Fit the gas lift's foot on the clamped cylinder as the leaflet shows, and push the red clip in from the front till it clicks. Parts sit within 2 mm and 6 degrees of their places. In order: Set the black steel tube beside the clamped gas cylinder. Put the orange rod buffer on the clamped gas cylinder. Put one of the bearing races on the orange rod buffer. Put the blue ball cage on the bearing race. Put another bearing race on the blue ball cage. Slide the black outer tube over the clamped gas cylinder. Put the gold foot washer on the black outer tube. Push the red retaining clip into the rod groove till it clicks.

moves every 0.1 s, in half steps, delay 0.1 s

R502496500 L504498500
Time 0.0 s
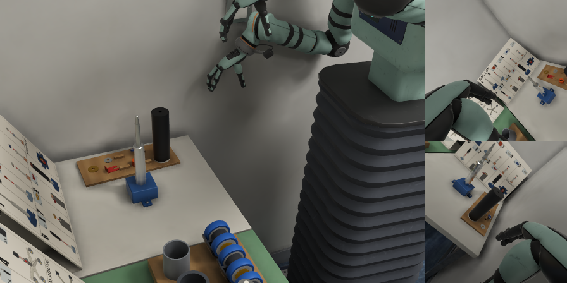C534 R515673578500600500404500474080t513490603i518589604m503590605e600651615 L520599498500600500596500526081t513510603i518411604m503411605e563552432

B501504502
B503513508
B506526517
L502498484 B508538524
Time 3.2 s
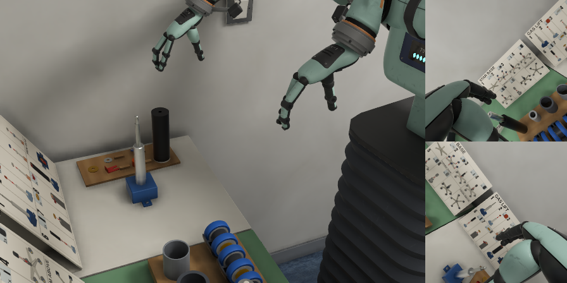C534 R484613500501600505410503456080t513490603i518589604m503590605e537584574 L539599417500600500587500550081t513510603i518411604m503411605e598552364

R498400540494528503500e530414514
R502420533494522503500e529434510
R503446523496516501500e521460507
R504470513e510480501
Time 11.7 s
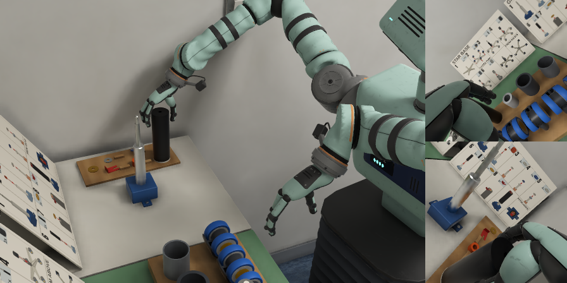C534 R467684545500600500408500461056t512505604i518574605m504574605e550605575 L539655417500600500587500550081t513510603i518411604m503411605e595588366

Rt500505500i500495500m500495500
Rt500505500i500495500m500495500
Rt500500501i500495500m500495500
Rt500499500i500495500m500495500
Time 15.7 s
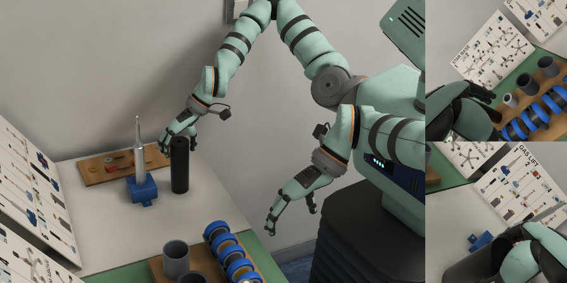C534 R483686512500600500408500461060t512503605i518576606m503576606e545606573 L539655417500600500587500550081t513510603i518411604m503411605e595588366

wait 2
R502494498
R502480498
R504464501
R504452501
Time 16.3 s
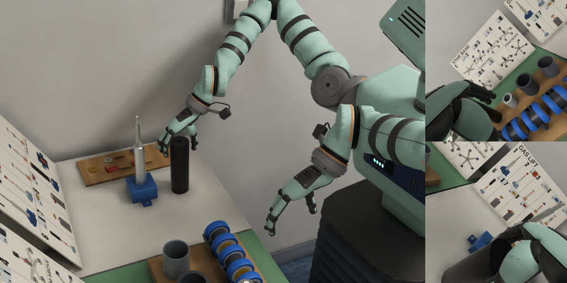C534 R483684512500600500408500461064t513500605i518578606m504577606e545605573 L539655417500600500587500550081t513510603i518411604m503411605e595588366

R504448499
R502456498
R502468498
R502482500
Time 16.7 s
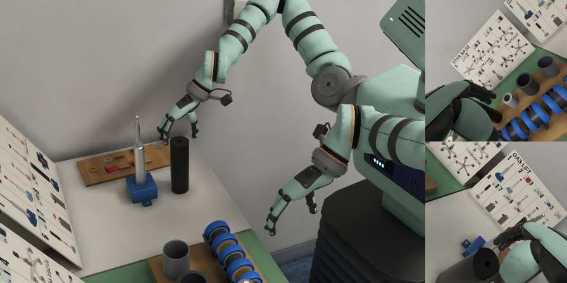C534 R483674512500600500408500461064t513500605i518578606m504578606e550601572 L540655417500600500587500550081t513510603i518411604m503411605e595588366

R502492500
hold
hold
R488496512496508499500t500505500i500496500m500495500
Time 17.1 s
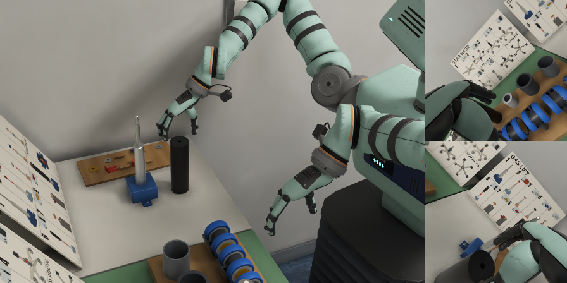C534 R483672512500600500408500461064t513500605i518578606m504578606e550600572 L539655417500600500587500550081t513510603i518411604m503411605e595588366

R472496524492516499500t500511500i500490500m500489500
R459498537490522501500t500511500i500489500m500488500
R447498545488526500500t500510500i500490500m500495500
R445498547486530500500t500503500i500496500m500495500
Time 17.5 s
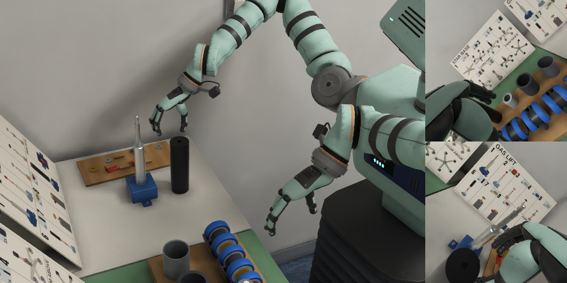C534 R475673518500600493404498473044t513510605i517568606m504567606e550601572 L539655417500600500587500550081t513510603i518411604m503411605e595588366

R445500547486530500500t500503500i500497500
R447506545486530500500t500501499i500497499m500498499
R452514542486530500500t500510499i500492499m500496499
R456524538486532500500t500501500i500499500m500499500
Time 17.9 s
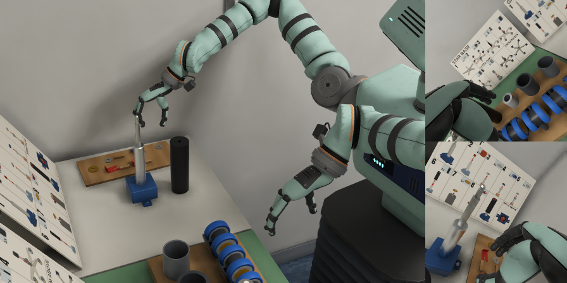C534 R462674528499598482400498496037t513514604i517563605m504564605e546604573 L539655417500600500587500550081t513510603i518411604m503411605e595588366

R459532537486532502500i500502500
R465544534486530502500m500501500
R472556526488530502500m500501500
R481568520487530504500
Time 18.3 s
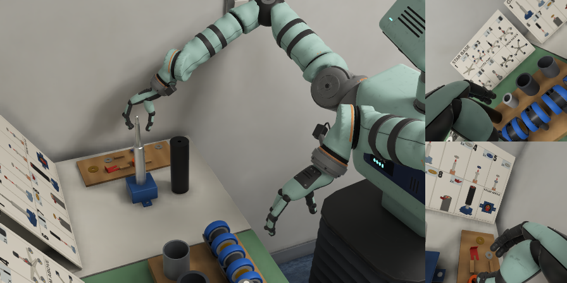C534 R453683535494596471402499519035t513515605i517563605m504563605e541610573 L539655417500600500587500550081t513510603i518411604m503411605e595588366

R488572512487526504500
R495560505492518503500
R502544500495514503500
R504520499
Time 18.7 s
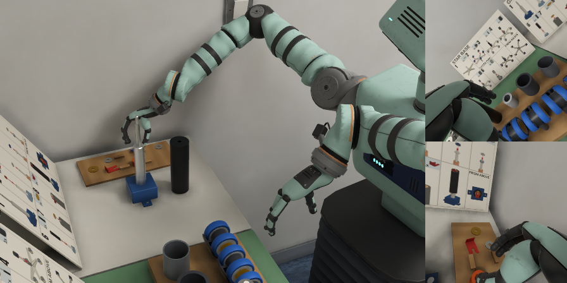C534 R450698537487593466407500536036t513515605i517563605m504564605e536619573 L539655417500600500587500550081t513510603i518411604m503411605e595588366

R504504499
R504496499500500500500
hold
hold
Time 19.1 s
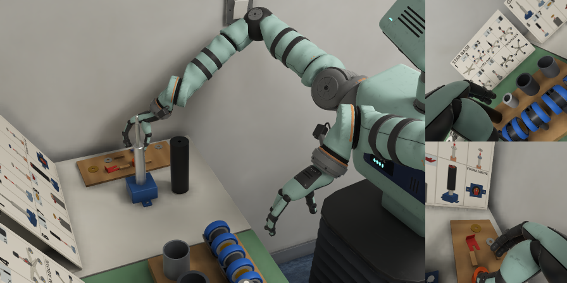C534 R450700537486593465407500538036t513515605i517563605m504564605e535621573 L540655417500600500587500550081t513510603i518411604m503411605e595588366

R502514498
R500534498
R500544498
R502544498
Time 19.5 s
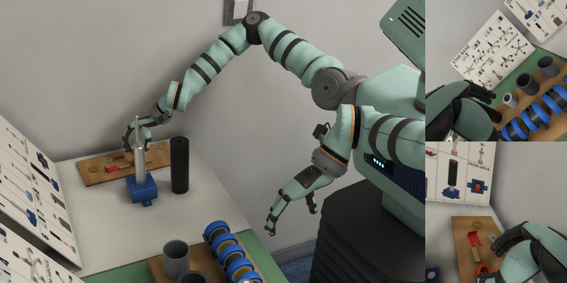C534 R450705537486593465407500537036t513515605i517563605m504564605e534624573 L539655417500600500587500550081t513510603i518411604m503411605e595588366

R504532499
R504520501
R504508501
hold
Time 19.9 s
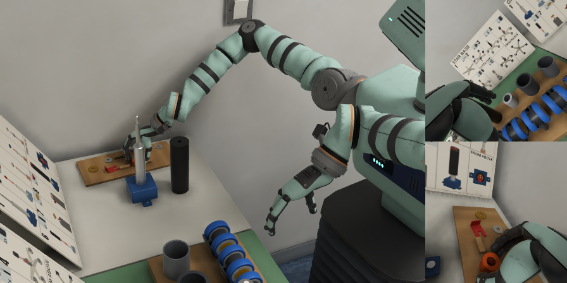C534 R450713537486593465407500538036t513515605i517563605m504564605e532629572 L539655417500600500587500550081t513510603i518411604m503411605e595588366

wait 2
Rt500506500i500496500m500495500
hold
Ri500496500m500495500
Rt500504500i500496500m500495500
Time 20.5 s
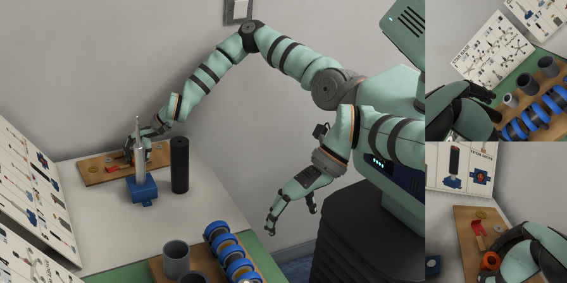C534 R450713537486593465407500538029t513518605i517561605m504560605e532630572 L539655417500600500587500550081t513510603i518411604m503411605e595588366

Rt500504500i500496500m500495500
Rt500504500i500496500m500495500
Rt499500500i500496500m500499500
Ri500496501
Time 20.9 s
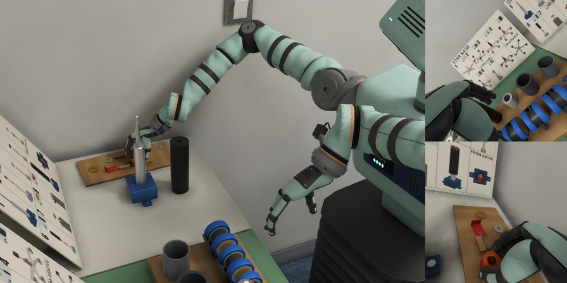C534 R450713537486593465407500538021t513522605i517557605m504556606e532630572 L539655417500600500587500550081t513510603i518411604m503411605e595588366

Rt500506499i500499500m500498499
Rt501512497i500497498m500496498
Ri500496498
hold
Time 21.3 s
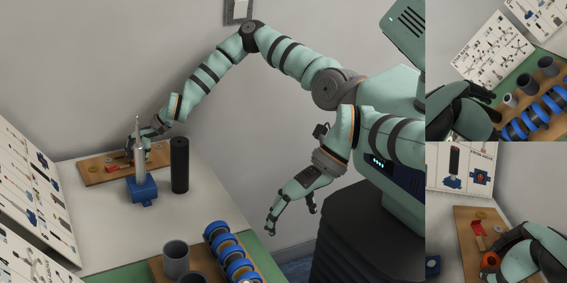C534 R450713537486593465407500538020t513523605i518555605m504555605e532630572 L539655417500600500587500550081t513510603i518411604m503411605e595588366

Ri500494499m500495499
Rm500494499
hold
hold
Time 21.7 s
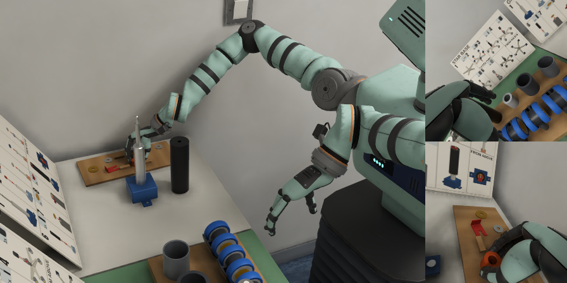C534 R450713537486593465407500538018t513524604i518555605m503555606e532630572 L539655417500600500587500550081t513510603i518411604m503411605e595588366

R502474498
R502450498
R502424500500498500500
R504404499500496500500
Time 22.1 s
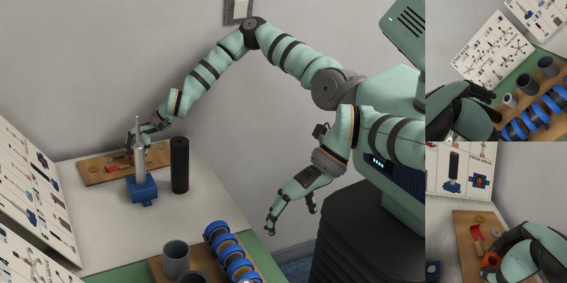C534 R450708537486593465407500538018t513523604i518555605m503555606e533626573 L539655417500600500587500550081t513510603i518411604m503411605e595588366

R504394499500494500500
R504390499500494500500t501512497i499494498
R503388492500494500500t501513497i499493498m500494498
R506392485500494500500t501514496
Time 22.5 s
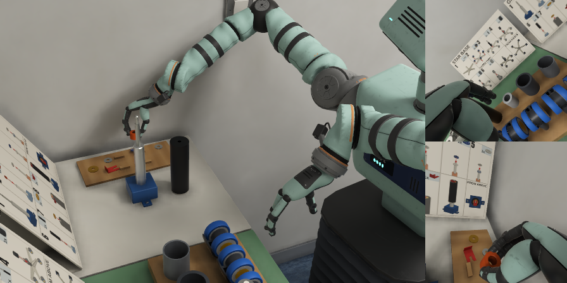C534 R450686537487593465406499535018t513523604i518555605m503555606e539613573 L540655417500600500587500550081t513510603i518411604m503411605e595588366

R510396469500492500500m501494497e520480503
R515402454500492500500t501513496e512492504
R519414438498490498500e500498500
R520426426498490498500
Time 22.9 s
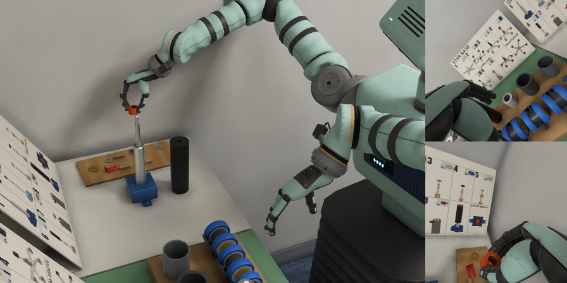C534 R452663530488593465404499530018t513524604i517555605m504555605e544607573 L539655417500600500587500550081t513510603i518411604m503411605e595588366

R521436418500490500500
R521446418500492500500
R519462434500494500500
R514478456500494500500
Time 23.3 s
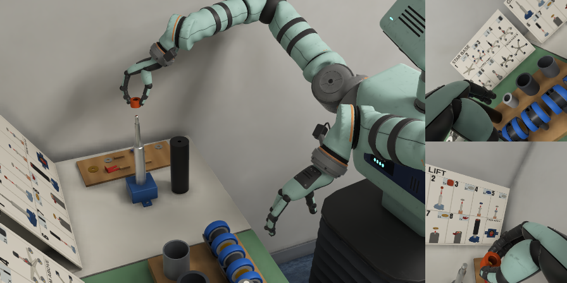C534 R456650513492593464403500523018t513524604i517555605m504555605e541609572 L539655417500600500587500550081t513510603i518411604m503411605e595588366

R509490477t501511497i500494498m500494498
Rt501509497i500495498m500495498
R504496499498500502500t500509498
Ri500495499
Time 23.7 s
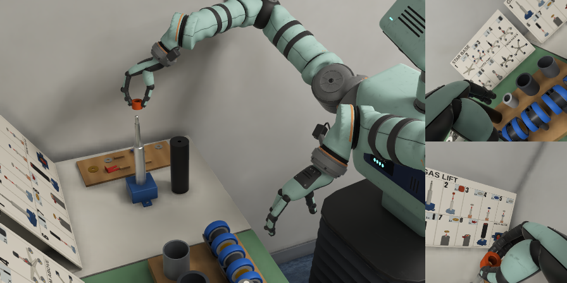C534 R458647507493593464402500520018t513524604i518555605m504555605e538611571 L539655417500600500587500550081t513510603i518411604m503411605e595588366

R502496500500500500500m500495499
hold
hold
R500508498506500499500
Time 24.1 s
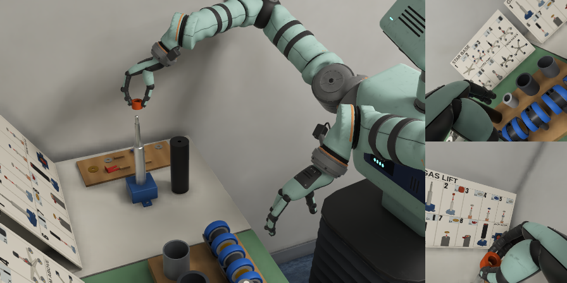C534 R458647507492593463402500520018t513523604i518555605m503555606e538611571 L539655417500600500587500550081t513510603i518411604m503411605e595588366

R498520498510500499500
R498526498508500499500
R500526498506500499500
R502524498
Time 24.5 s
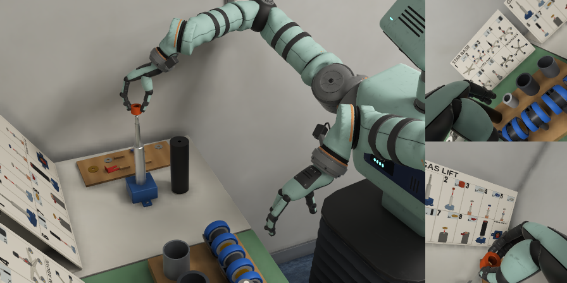C534 R457651507493595468402500520018t513523604i518554605m503555606e535614571 L539655417500600500587500550081t513510603i518411604m503411605e595588366

R502524500502500500500
R502524500
R504528501
R504534499
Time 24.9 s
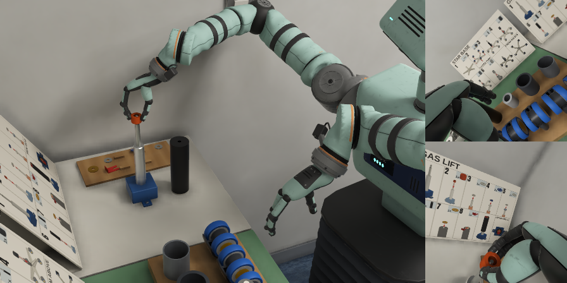C534 R457658507493595470402500520018t513523604i518554605m503555606e534615570 L539655417500600500587500550081t513510603i518411604m503411605e595588366

R504540499
R502544500
R502544500
R502538500
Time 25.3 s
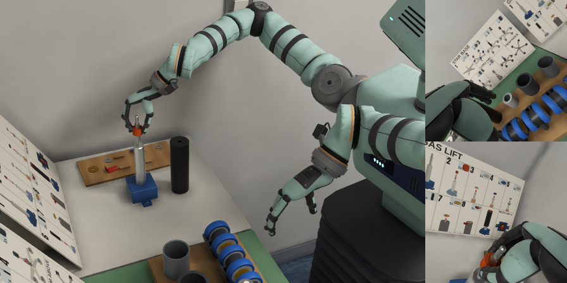C534 R457667507494595470402500520018t513523604i518554605m503554606e534617570 L539655417500600500587500550081t513510603i518411604m503411605e595588366

R504532501
R504516501
R502502500
hold
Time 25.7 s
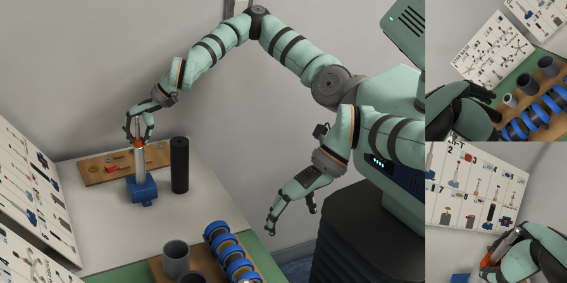C534 R457675507493595470402500520018t513523605i518554605m503554606e533619570 L539655417500600500587500550081t513510603i518411604m503411605e595588366

hold
Rt500505499i500498499m500498499
Rt499500500i500499500m500499500
Rt500499500i500501500m500501500
